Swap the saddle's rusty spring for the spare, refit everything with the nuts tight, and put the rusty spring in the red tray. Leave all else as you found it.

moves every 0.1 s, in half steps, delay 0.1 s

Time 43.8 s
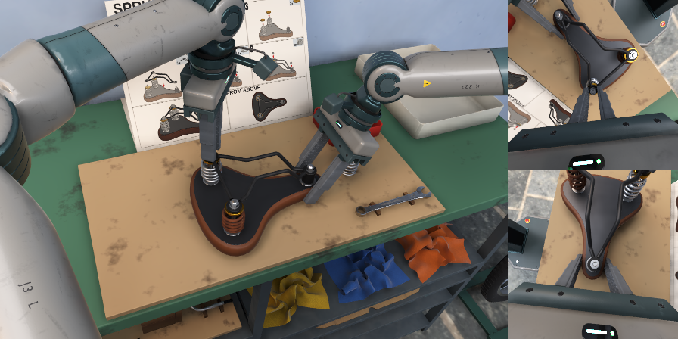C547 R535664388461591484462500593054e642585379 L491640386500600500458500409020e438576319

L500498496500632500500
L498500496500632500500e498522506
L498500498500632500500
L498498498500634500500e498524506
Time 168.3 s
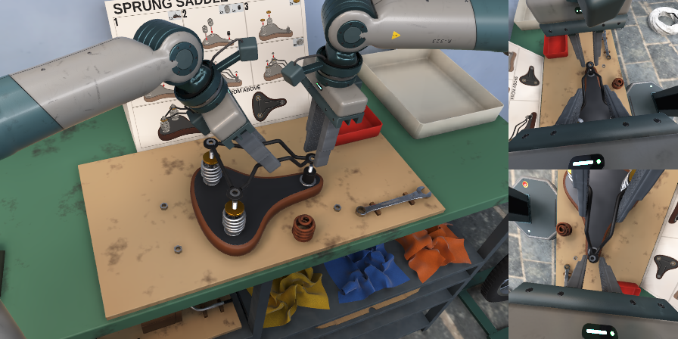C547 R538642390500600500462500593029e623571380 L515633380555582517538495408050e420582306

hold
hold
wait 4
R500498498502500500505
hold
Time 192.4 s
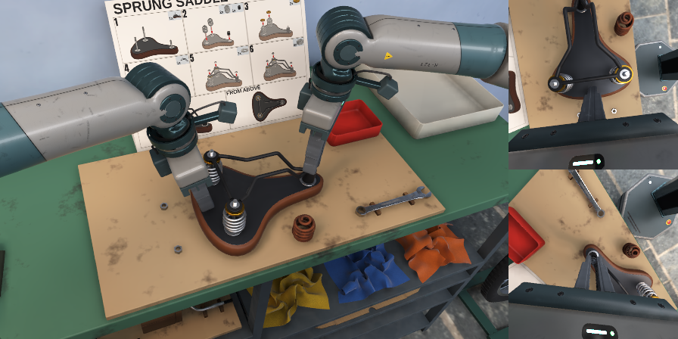C547 R537649389500600499460499408012e622587384 L490657370524597510538500408000e416582302

R500498498502566500500
R500498498500604500500e498480496
R500498498500626500500
R500498498500632500500
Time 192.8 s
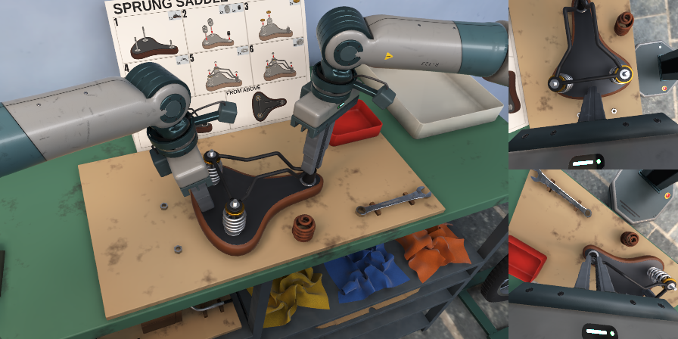C547 R537649389500600500427500432012e623585384 L490657370523597510538500408000e416582302

R500498498500634500500
R500498498500634500500e494480496
R500498498500636500500
R500498498500636500500
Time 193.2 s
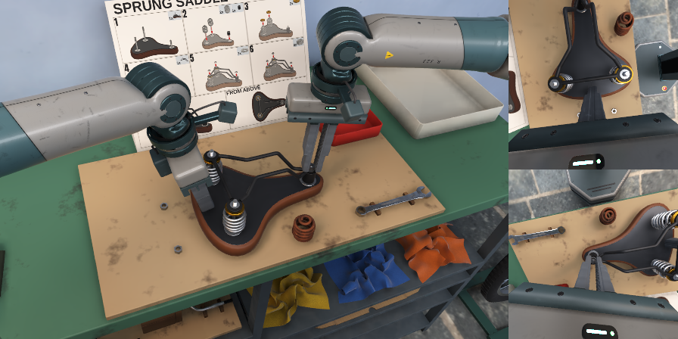C547 R538649389500600500400500505012e622582383 L490657370523597510538500408000e416582302

R500498498500634500500e492480495
R500498498500634500500
R500498498500634500500e494476494
R500498498500636500500
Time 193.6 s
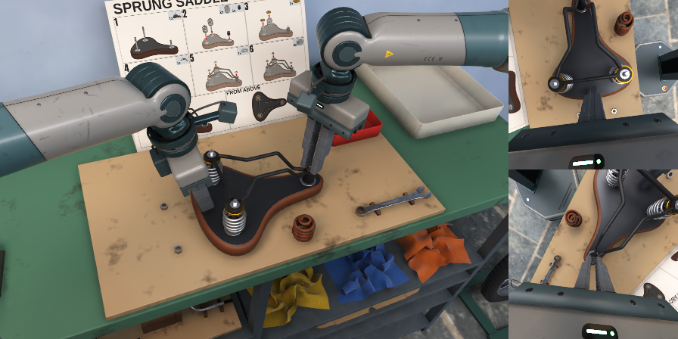C547 R538649389500600501434500575012e622578382 L490657370523597510538500408000e416582302

R500498498500636500500e495474492
R500498500500634500500
R500498500500634500500
R500498500500634500500e493474492
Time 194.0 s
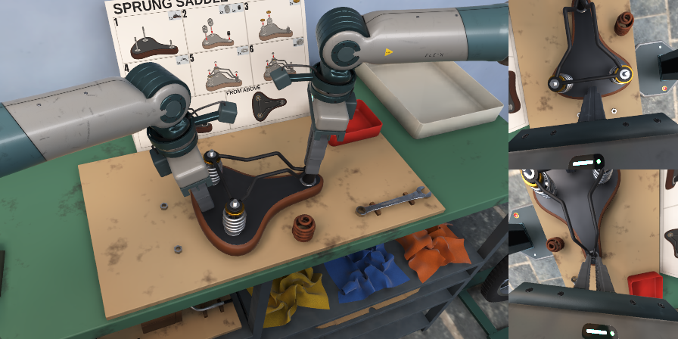C547 R538649389500600500509500600012e622573381 L490657370523597510538500408000e416582302

R500498498500634500500
R500498498500634500500
R500498498500636500500e491470489
R500498498500636500500
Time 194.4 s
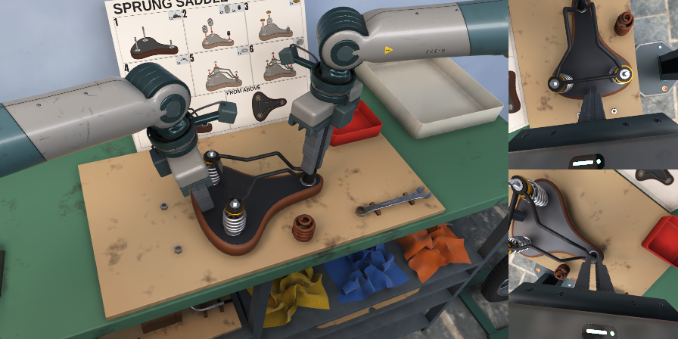C547 R538649389500600500584500554012e621567379 L490657370524597510538500408000e416582302

R500498498500634500500
R500498498500634500500
R500498498500634500500e487466485
R500498498500634500500
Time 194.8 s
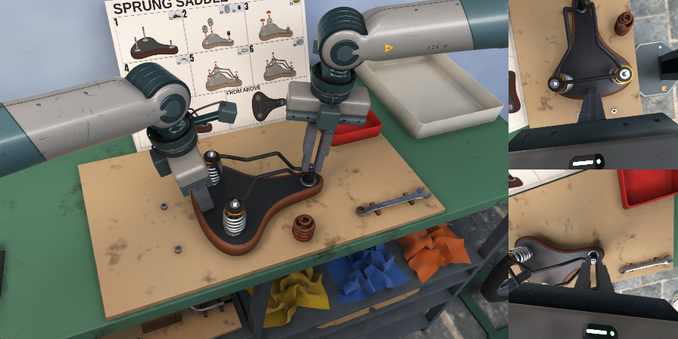C547 R538649389500600500599500487012e620563377 L490657370524597510538500408000e416582302

R500498498500634500500
R500498498500610500500
R500498500500568500500
hold
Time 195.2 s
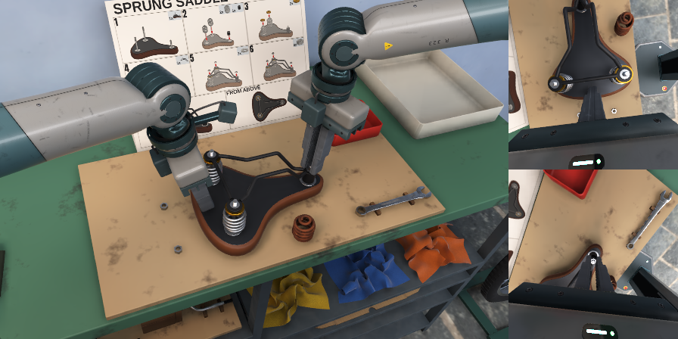C547 R538649389500600500565500424012e618557374 L490657370524597510538500408000e416582302

hold
R500498498500502500500
hold
hold
R500498498500500500510
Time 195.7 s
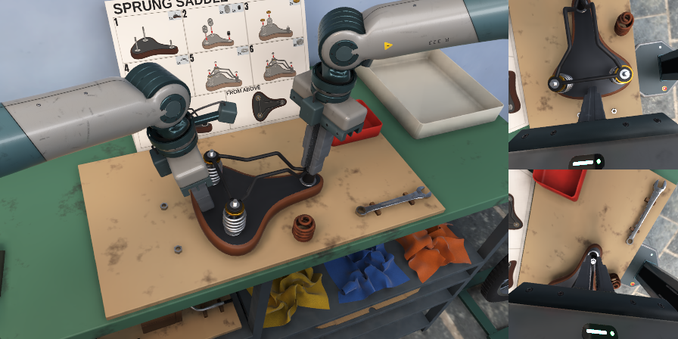C547 R537649389500600500559500420012e618556374 L490657370524597510538500408000e416582302

R500498498500500500508
hold
hold
R502500500500492500500
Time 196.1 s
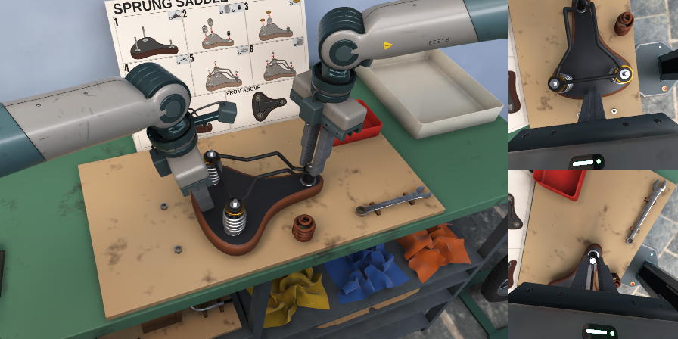C547 R537649389500600500559500420020e618556374 L490657370524597510538500408000e416582302

R502500500500456500500
R502500500500412500500e503524512
R500498498500382500500
R500498498500370500500
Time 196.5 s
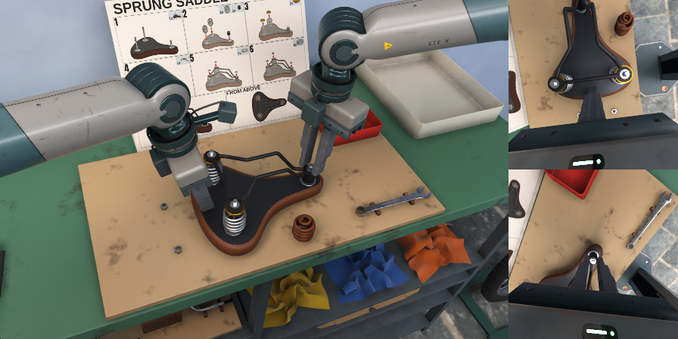C547 R538649389500600500576500435020e618558374 L490657370524597510538500408000e416582302

R500498498500366500500
R502500500500366500500
R502498500500366500500e505534514
R500498500500366500500
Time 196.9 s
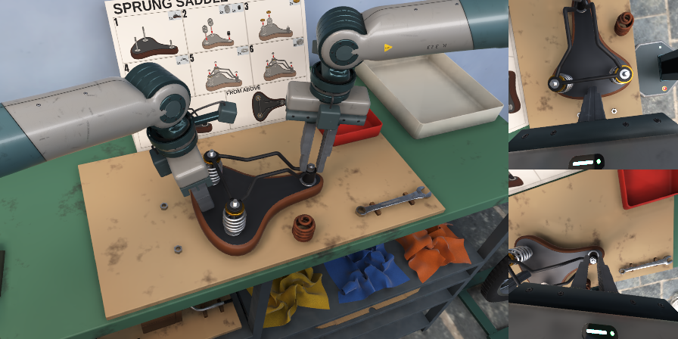C547 R537649389500600500600500508020e620564377 L490657370524597510538500408000e416582302

R500498498500366500500
R500498498500364500500e505530512
R502498498500364502500
R502498498500366500500
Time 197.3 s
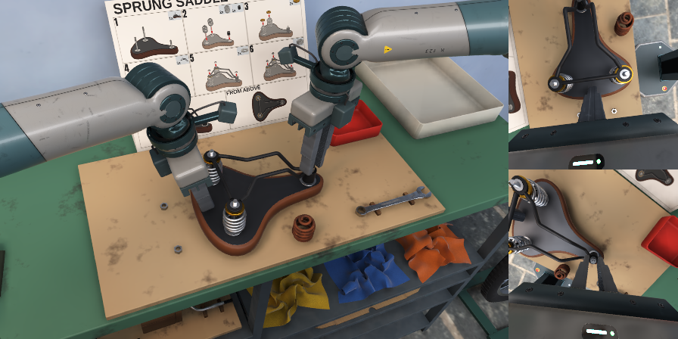C547 R537649389501600500564500577020e621569379 L490657370524597510538500408000e416582302

R500500498500366500500
R500498500500366500500e499528510
R500498498500366500500
R500498500500366500500
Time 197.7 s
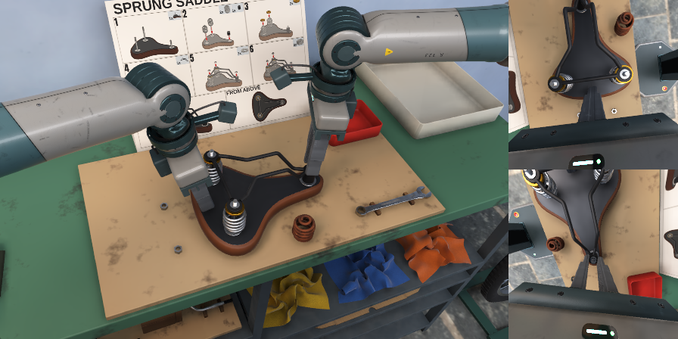C547 R537649389500600500488500599020e622574381 L490657370524597510538500408000e416582302

R500500498500366500500e499526508
R500498498500366500500
R502498498500364500500
R500498498500364500500e500522506
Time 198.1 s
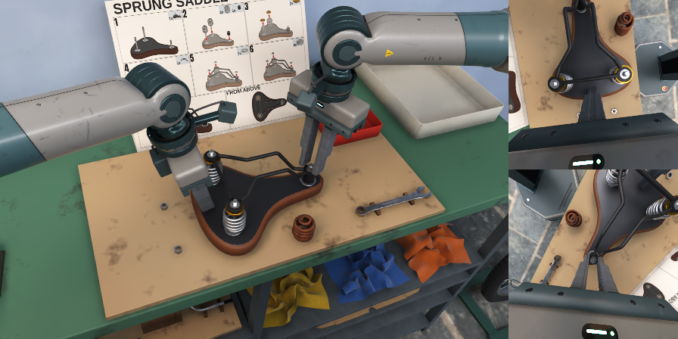C547 R538648389500600500421500561020e622578382 L490657370524597510538500408000e416582302

R500500500500366500500
R500500498500366500500
R500498498500366500500
R500498498500366500500e494520506
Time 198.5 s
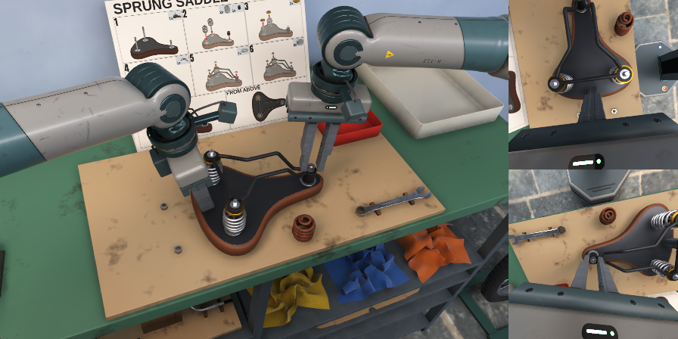C547 R537648389499600500401499485020e623582383 L490657370524597510538500408000e416582302

R500498500500366500500
R500500500502372500500
R502500498502410500500
R502500498500452500500
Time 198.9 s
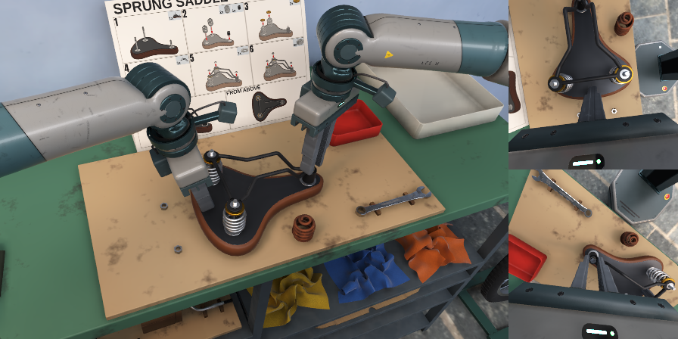C547 R537648389499600500449499414020e623587384 L490657370524597510538500408000e416582302

hold
R500498498500496498480
hold
hold
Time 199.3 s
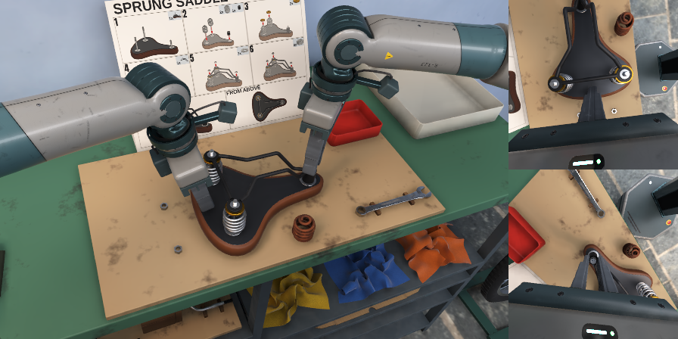C547 R538648389500600500460499408017e622587384 L490657370524597510538500408000e416582302

hold
R500498498500508500500
R500498498500546500500e498490498
R500498500500588500500
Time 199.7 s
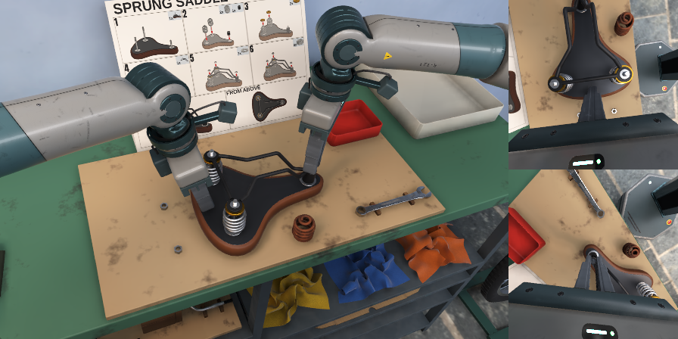C547 R538648389500600500458500409012e622587384 L490657370524597510538500408000e416582302

R500498500500618500500
R500498500500630500500e498480496
R500498500502634500500
R500498500502634500500
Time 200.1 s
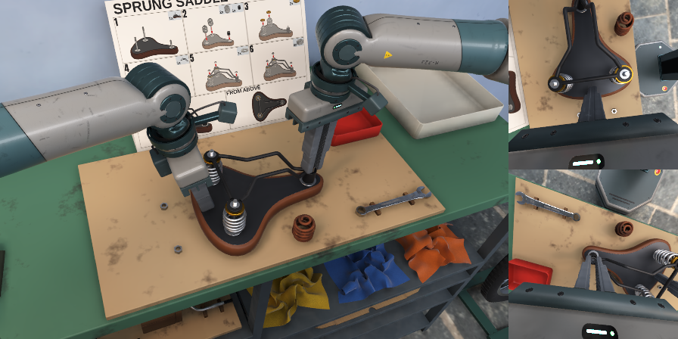C547 R538649389500600500410500456012e622584384 L490657370524597510538500408000e416582302

R500498500502634500500
R500498498500634500500e500478494
R500498498500636500500
R500498498500636500500
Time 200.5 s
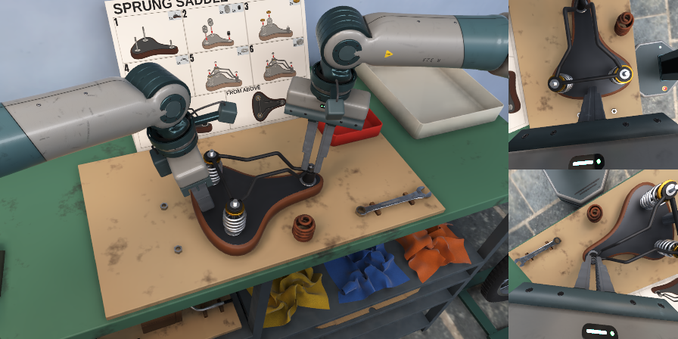C547 R538649389500600500406500534012e622581383 L490657370524597510538500408000e416582302

R500498498500634500500
R500498498500634500500e494476494
R500498498500634500500
R500498498500634500500
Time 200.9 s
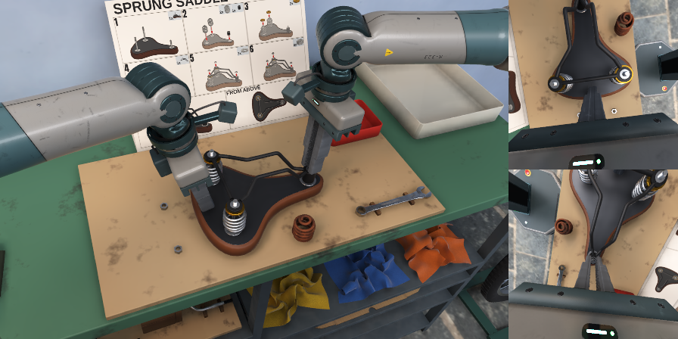C547 R537649389500600500460500592012e622577382 L490657370524597510538500408000e416582302

R500498498500634500500e495474492
R502498498500636500500
R500498498500636500500
R500498498500634500500
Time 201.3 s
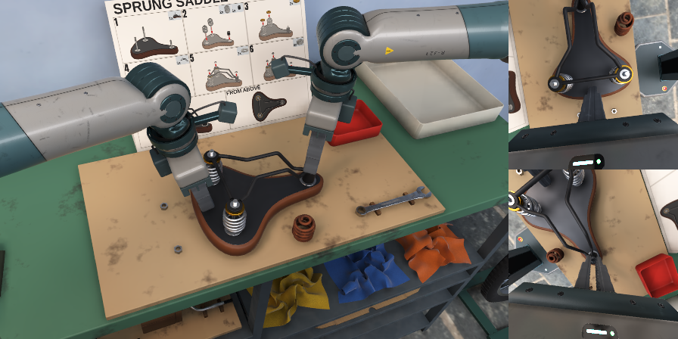C547 R537649389500600500539500592012e622572380 L490657370524597510538500408000e416582302

R500498498500634500500e489474491
R500498498500634500500
R500498498500634500500e487466487
R500498498500634500500
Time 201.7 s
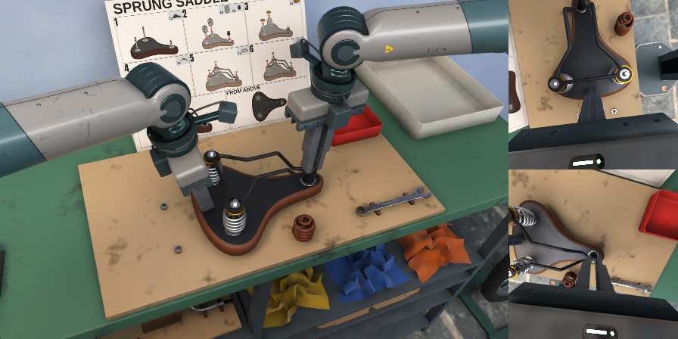C547 R538649389500600500593500536012e621567378 L490657370524597510538500408000e416582302

R500498498500636500500
R500498498500636500500e485466485
R500498498500634500500
R500498498500626500500
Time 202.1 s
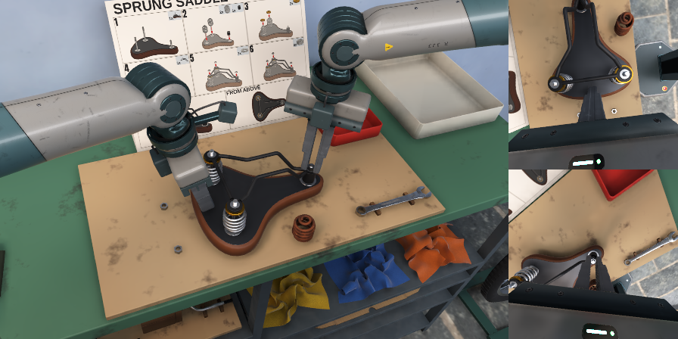C547 R538649389500600500586500449012e619559375 L490657370524597510538500408000e416582302

R500498498500590500500
R500498498500548500500
hold
hold
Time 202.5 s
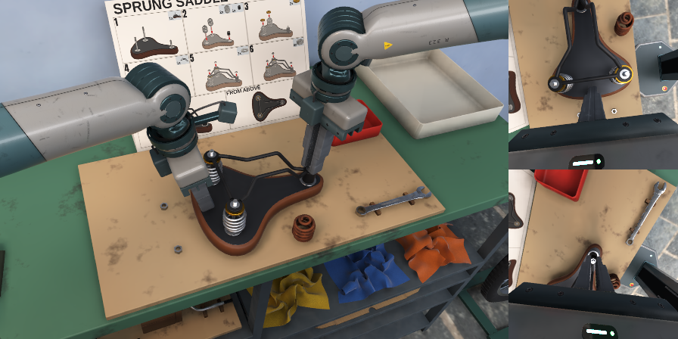C547 R538649389500600500560500420012e618556374 L490657370524597510538500408000e416582302

hold
hold
R500498498500500500510
R500498498500500500508
hold
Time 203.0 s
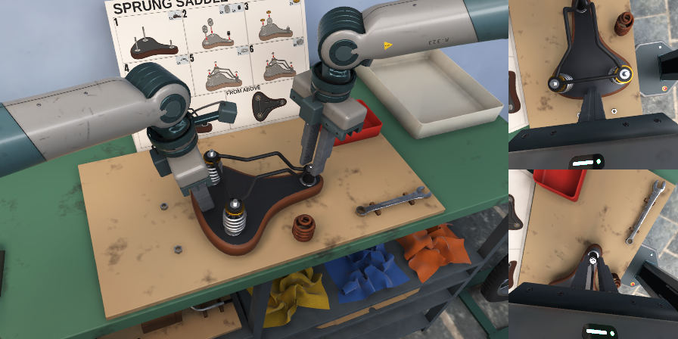C547 R537649389500600500559500419022e618556374 L490657370524597510538500408000e416582302

hold
R502500500500476500500
R502500498500432500500
R500500498500394500500e507532516
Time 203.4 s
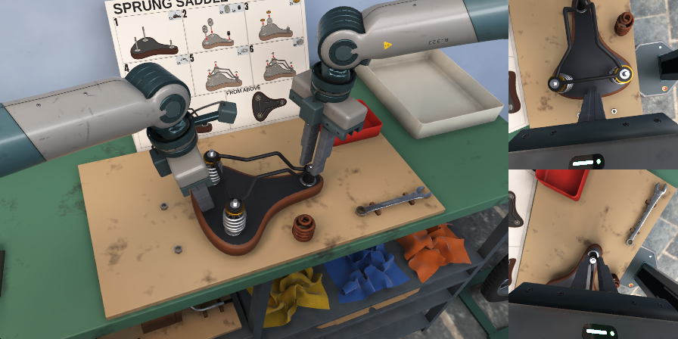C547 R538649389500600500570500429020e618557374 L490657370524597510538500408000e416582302

R500498498500374500500
R500498500500368500500
R502498500500366500500e507536516
R502498500500366500500
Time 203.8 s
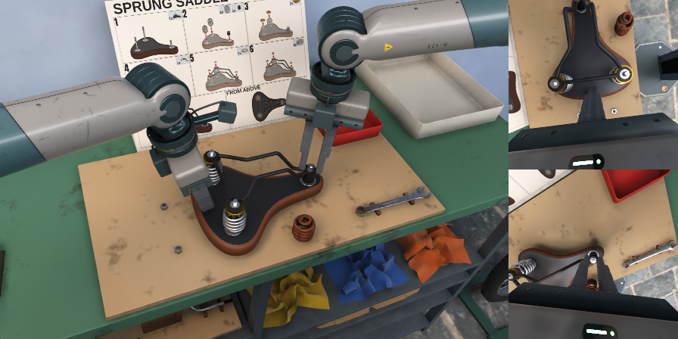C547 R538649389500600500600500497020e620563377 L490657370524597510538500408000e416582302

R500498498500366500500
R500498498500366500500
R500498498500364500500e503532512
R502498500500364500500
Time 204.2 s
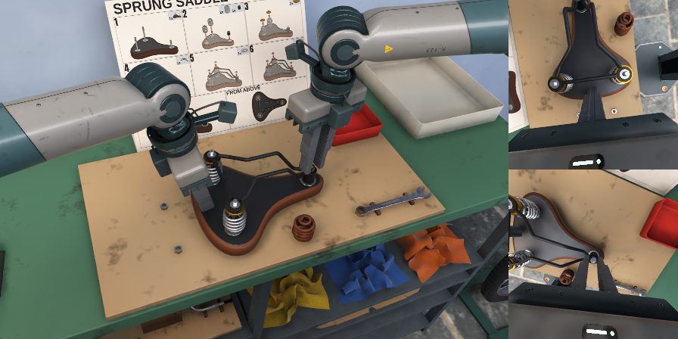C547 R537648389500600500578500563020e621568379 L490657370524597510538500408000e416582302

R500498498500366500500
R500500498500366500500e501528510
R500500498500366500500
R500500498500366500500
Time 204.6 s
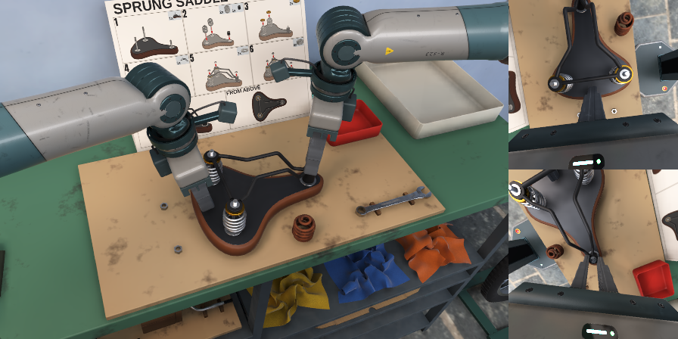C547 R538648389500600500509500600020e622573381 L490657370524597510538500408000e416582302

R500498500500366500500
R502498500500366500500e497526508
R500498498500366500500
R502500498500364500500
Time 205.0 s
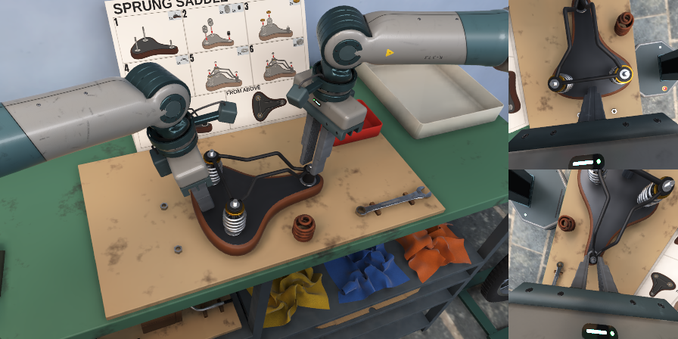C547 R538648389500600500434500575020e622577382 L490657370524597510538500408000e416582302

R500500498500364500500e495524508
R500500500500366498500
R500498498500366498500
R500500498500366500500
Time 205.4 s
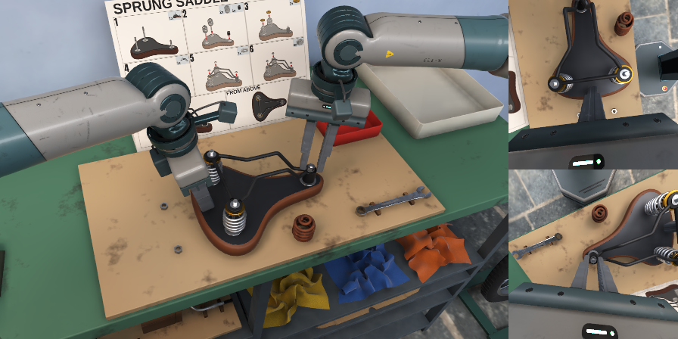C547 R538648389500600500400500505020e623581383 L490657370524597510538500408000e416582302

R500498498500366500500e498522506
R500500498500366500500
R500498498500364500500
R500500498500388500500e496516504
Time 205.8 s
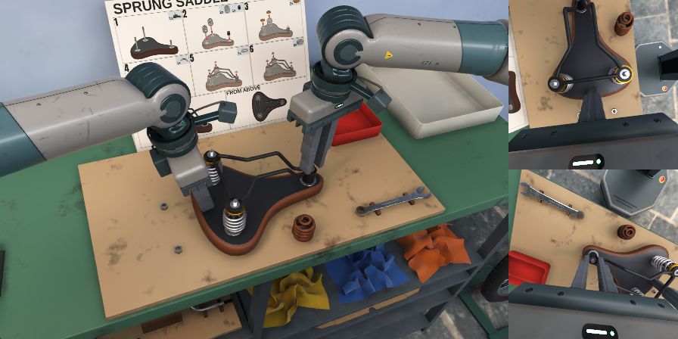C547 R537648389500600500427500431020e622585384 L490657370524597510538500408000e416582302

R500500500500432500500
hold
hold
R502498498500498500480
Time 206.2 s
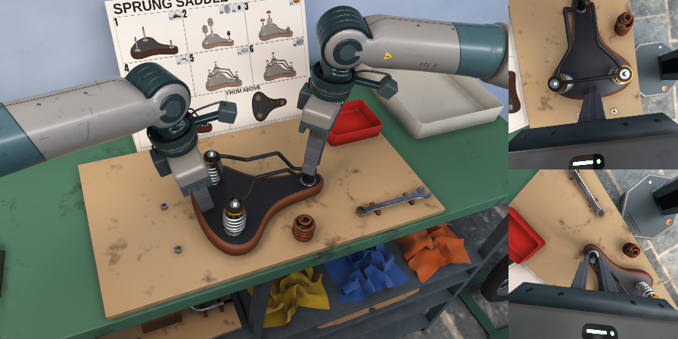C547 R537649389500600500460500408020e622587384 L490657370524597510538500408000e416582302

hold
hold
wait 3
R500498498500546500500
R500498498500592500500
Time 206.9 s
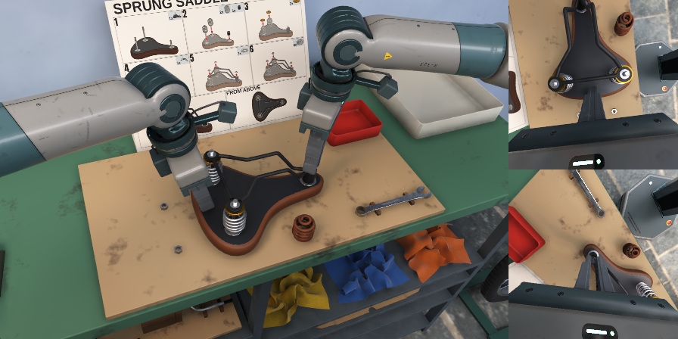C547 R537649389500600500461500408012e622587384 L490657370524597510538500408000e416582302

R500498498500626500500e496482496
R500498498500634500500
R500498498500636500500
R500498498500636500500
